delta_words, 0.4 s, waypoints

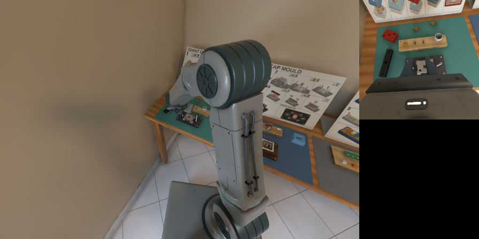R 47 546 553, 32 76 57, 87 0 -49, 33. Base. Camera 634, 0 76 65, 100 0 0

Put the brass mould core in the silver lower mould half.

R left 4 down 29 away 98 ccw 2 close 4 B500500500
